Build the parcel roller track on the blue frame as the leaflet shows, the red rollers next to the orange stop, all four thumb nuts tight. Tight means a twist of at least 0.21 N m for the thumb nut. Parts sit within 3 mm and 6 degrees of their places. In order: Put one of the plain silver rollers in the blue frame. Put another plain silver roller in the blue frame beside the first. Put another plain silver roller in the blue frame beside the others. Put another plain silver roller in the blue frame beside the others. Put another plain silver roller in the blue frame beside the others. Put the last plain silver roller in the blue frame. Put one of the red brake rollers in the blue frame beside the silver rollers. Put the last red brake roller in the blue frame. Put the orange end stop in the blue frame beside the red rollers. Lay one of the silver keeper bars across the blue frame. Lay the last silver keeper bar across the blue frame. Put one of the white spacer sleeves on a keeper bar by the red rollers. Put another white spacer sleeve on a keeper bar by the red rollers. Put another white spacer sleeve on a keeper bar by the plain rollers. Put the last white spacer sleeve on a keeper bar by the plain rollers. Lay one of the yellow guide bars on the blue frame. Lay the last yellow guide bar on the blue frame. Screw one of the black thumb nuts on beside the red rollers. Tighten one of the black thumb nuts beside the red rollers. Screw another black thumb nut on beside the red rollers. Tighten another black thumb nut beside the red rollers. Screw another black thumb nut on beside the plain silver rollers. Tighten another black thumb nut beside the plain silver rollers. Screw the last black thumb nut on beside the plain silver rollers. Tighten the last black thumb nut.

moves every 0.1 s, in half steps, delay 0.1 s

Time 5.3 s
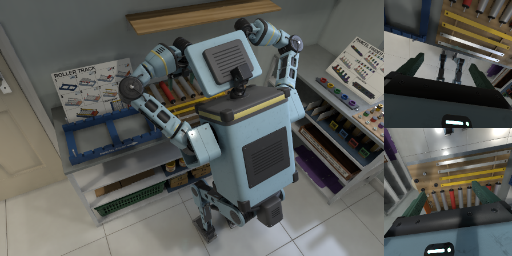C549 R572697534500600500414500449110e643670548 L501706499500600500586500551110e451671445

hold
B501501503
B502505510
B503510520
B505515530
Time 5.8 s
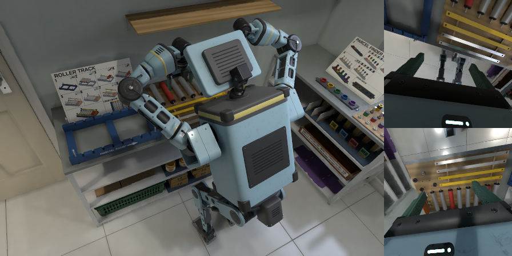C549 R567697534499600500415499447110e637670549 L497706497500600500584500554110e448671441

B507520539
B508524547
B509528555
B510531562
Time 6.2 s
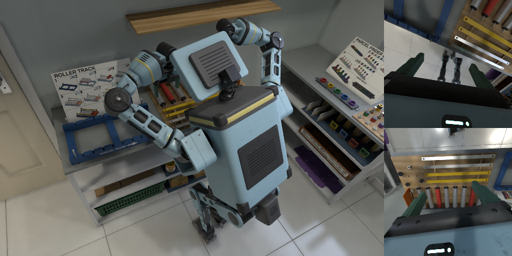C549 R542697528500600500424500436110e610670553 L478706482500600500576500565110e437671420

B511534567
B512536571
B512538575
B512538576
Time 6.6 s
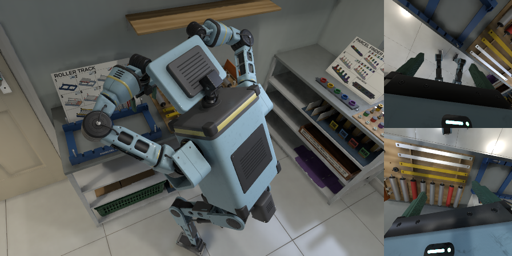C549 R506697513500600500439500421110e567670552 L453706455500600500561500579110e426671385

B511538576
B511538575
B511536572
B511534568
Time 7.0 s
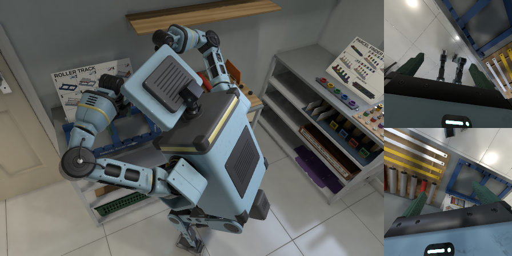C549 R469697486500600500460500408110e523670541 L432706417500600501539499592110e423671347

B510532563
B510529556
B509524549
B507520541
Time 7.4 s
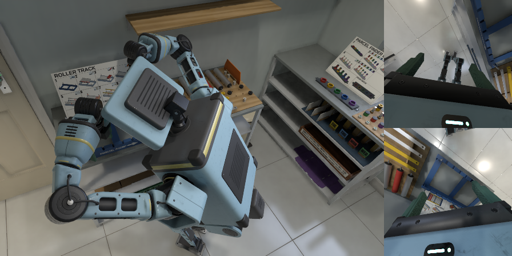C549 R450697466500600500474500403110e492670526 L424706392500600501525499597110e427671318

B505516532
B504511522
B502506513
hold
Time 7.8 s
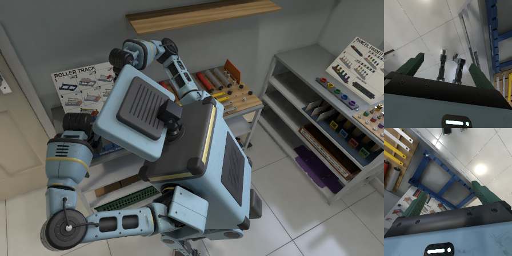C549 R442697455500600500481500402110e479670518 L422706379500600501518499598110e430671306

hold
hold
hold
hold
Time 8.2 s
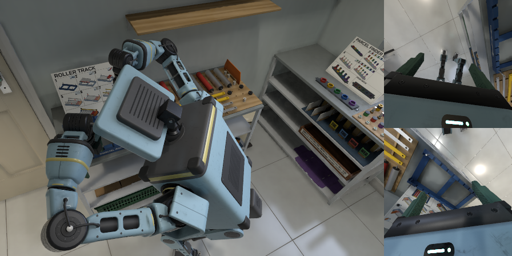C549 R443697456500600500481500402110e479670518 L422706380500600501518500598110e430671306

R501518516500514500460
R504536533500532500460
R507552550500550500460
R507562559500562500462
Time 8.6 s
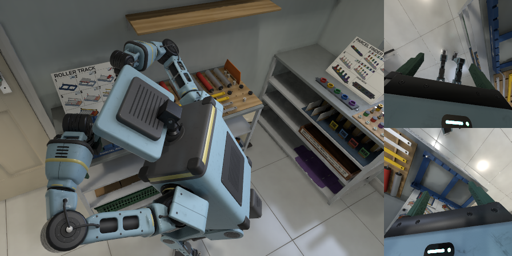C549 R444706464500600500455500411073e483674523 L422706380500600501518499598110e430671306

R509562560500568500500e549534542
R508558557500570500500e550528535
R509554554500572500500e547530532
R512552553500572500500e541544531
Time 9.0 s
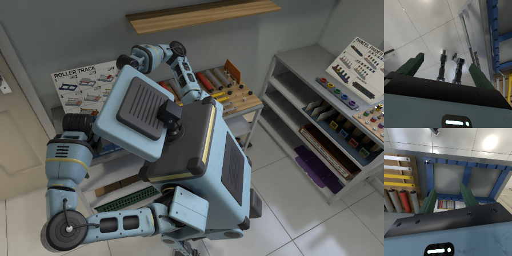C549 R445718476500600500416500445056e494682531 L422706380500600501518499598110e430671306

R513548551500572500500e538546527
R511546550500572500500
R512544548503570499500
R514542549501570498500
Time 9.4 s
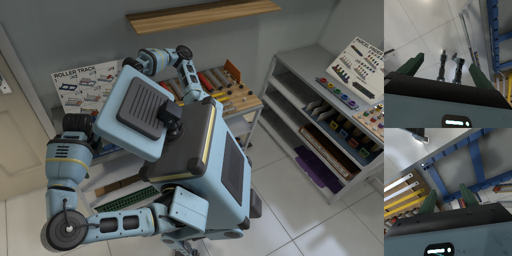C549 R448728486500600500400500496056e502691537 L422706380500600501518499598110e430671306

R515540547500570500500
R515540547500572500500
R513538546502572501500
R514538549502570501500
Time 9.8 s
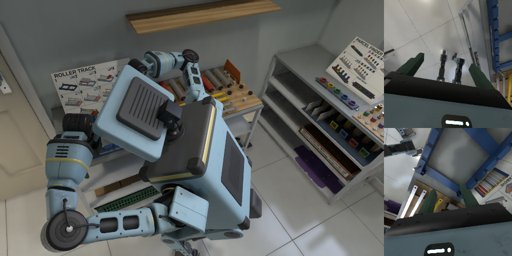C549 R450736495500600500409500541056e511698540 L422706380500600501518499598110e430671306

R516536550500570500500
R516534550500570500500
R515534552500572500500
R515532552501572498500
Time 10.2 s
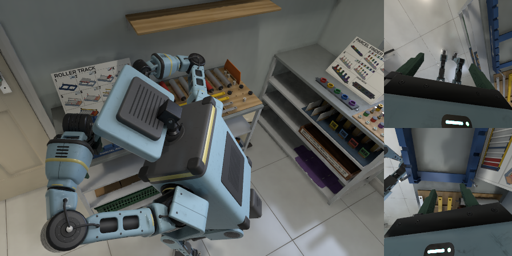C549 R454744508500600499448500586056e521704541 L422706380500600501518499598110e430671306

R516528554501572498500
R517526557502572501500
R518518560502570501500
R518510564502570501500
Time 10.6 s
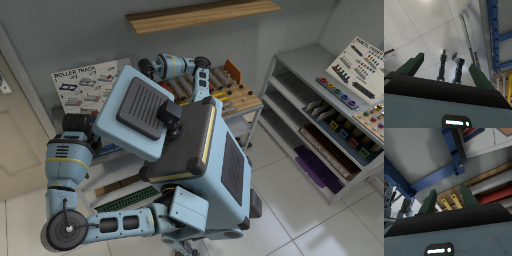C549 R457749520500600500499500600056e530708541 L422706380500600501518499598110e430671306

R517506566500570500500
R518506569500572500500
R517506571501570498500
R517508575503570499500
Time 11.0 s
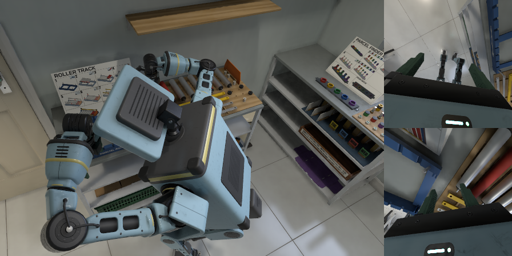C549 R461750533500600499544501590056e536710540 L422706380500600501518499598110e430671306

R517512579502570501500
R514516580500568500500e512512497 Le499500502
R512520571500556500500
R509522555502542501500
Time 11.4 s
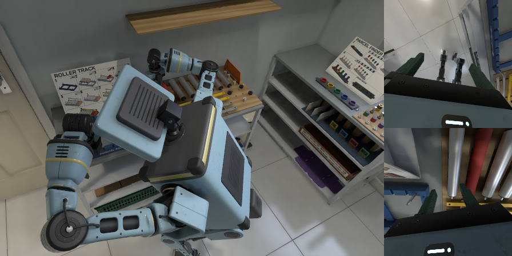C549 R463753550500600499581501559056e539712540 L422706380500600501518499598110e430671306

R507522537503528499500
R504518520503518499500
R500512509500510500500
R501506503
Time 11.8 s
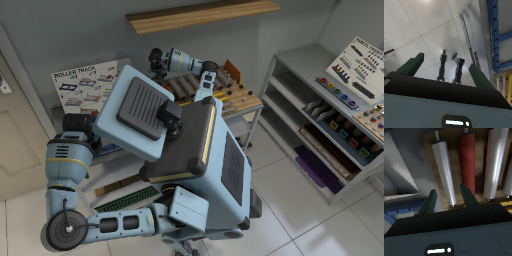C549 R464757555500600500589500545056e540712540 L422706380500600501518499598110e430672306

R500502500
hold
hold
R496518498
R495536497502502501500
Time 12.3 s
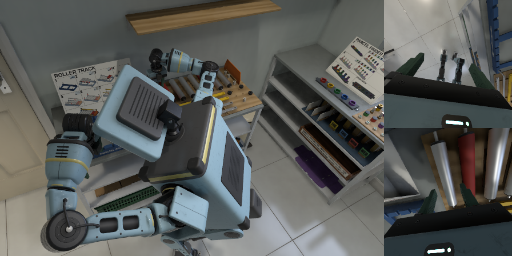C549 R464759555500600500589500545056e540712540 L422706380500600501518499598110e430671306

R496556498
R498564499500500500500
R500560500
R500544500
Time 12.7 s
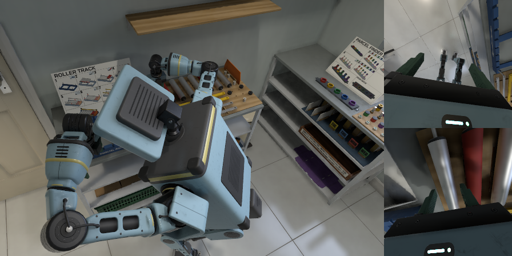C549 R464771555500600500590500544056e539712540 L422706380500600501518500598110e430671306

R500526500
R500512500
hold
hold
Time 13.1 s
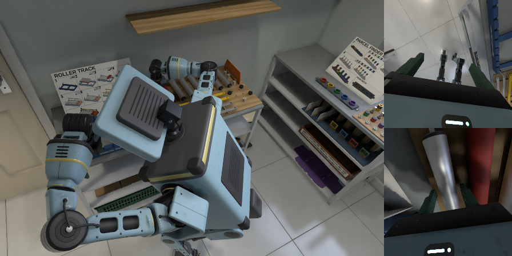C549 R464775555500600500590500544056e539712540 L422706380500600501518500598110e430671306

R500500500
hold
R500500500500500500470
hold
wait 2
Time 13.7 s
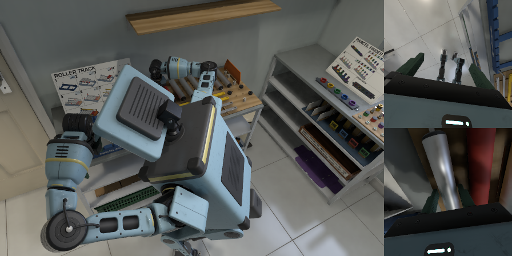C549 R464775555500600500590500544038e539712540 L422706380500600501518500598110e430671306

R500496500
R500480500
R499460497
R499438488
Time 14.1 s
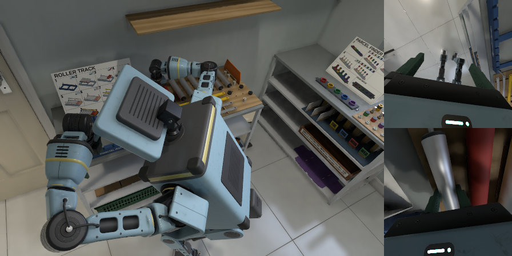C549 R464773555500600500590500544037e539712540 L422706380500600500518500598110e430672306

R500426473
R498426445
R496436422e498502499
R494446408e491500500
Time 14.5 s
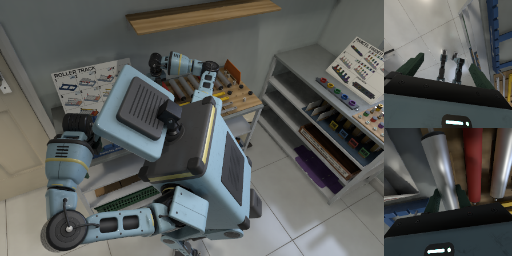C549 R464758547500600500590500544037e540712539 L422706380500600500518500598110e430672306

R490458402e483494503
R483466398e468486507
R476474399
R462480404
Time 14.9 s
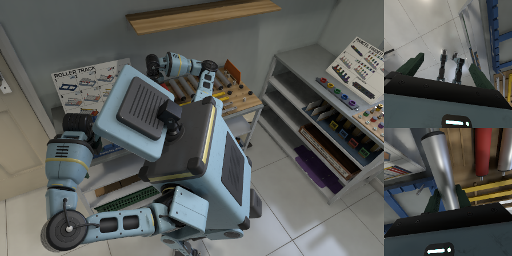C549 R460749523500600501590500544037e534710541 L422706380500600500518500598110e430672306

R449484408
R433488418
R420490427e398460495
R413494437
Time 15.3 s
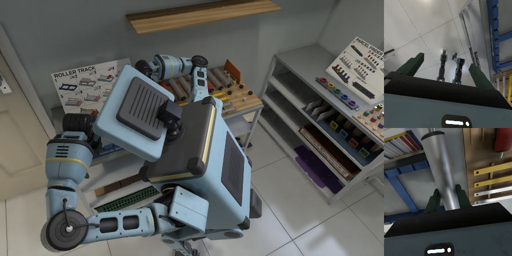C549 R449747507500600500590500544037e515703541 L422706380500600500518500598110e430671306

R411496441
R408498442
R407498444
R407498444
